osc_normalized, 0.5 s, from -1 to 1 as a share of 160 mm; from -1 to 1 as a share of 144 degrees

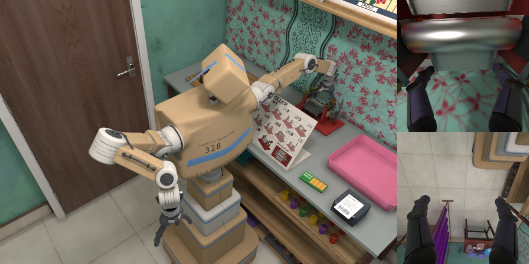R 274 -383 229, 0 0 -100, 0 100 0, 126, tips 0 -74 146, 0 74 147. L 28 849 94, 0 19 -98, -100 1 0, 115, tips 0 67 146, 0 -65 147. Base. Camera 842 -670 1345, -59 42 -69, 60 80 -2

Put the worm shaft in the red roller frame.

[0.000, 0.000, 0.000, 0.000, 0.000, 0.000, -1.00, 0.000, 0.000, 0.000, 0.000, 0.000, 0.000, 0.003, 0.019, 0.085, 0.000, 0.000, 0.000, -0.93, 0.000, 0.002, 0.003, 0.000, -0.006, -0.002, 0.000, 0.000, 0.000]
